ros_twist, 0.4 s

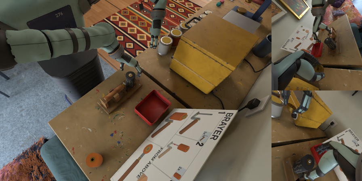R 458 129 133, 0 0 -100, 90 44 0, 67, tips 13 -1 104, 18 79 106, 4 79 105. L 427 310 165, 0 0 -100, -71 70 0, 21, tips 13 -22 105, 18 -56 105, 4 -55 105. Base. Camera 735 -135 644, -32 36 -88, 70 71 4

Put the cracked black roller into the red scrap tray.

right_twist: {linear: {x: 0.000, y: 0.000, z: -0.110}, angular: {x: 0.00, y: 0.00, z: 0.00}}
right_gripper: {position: 0.067}
right_thumb: {thumb_x: 0.000, thumb_y: 0.000, thumb_z: 0.000}
right_index: {index_x: 0.000, index_y: 0.000, index_z: 0.000}
right_middle: {middle_x: 0.000, middle_y: 0.000, middle_z: 0.000}
left_twist: {linear: {x: 0.000, y: 0.000, z: 0.000}, angular: {x: 0.00, y: 0.00, z: 0.00}}
left_gripper: {position: 0.006}
left_thumb: {thumb_x: 0.000, thumb_y: 0.000, thumb_z: 0.000}
left_index: {index_x: 0.000, index_y: 0.000, index_z: 0.000}
left_middle: {middle_x: 0.000, middle_y: 0.000, middle_z: 0.000}
cmd_vel: {linear: {x: 0.000, y: 0.000}, angular: {z: 0.000}}
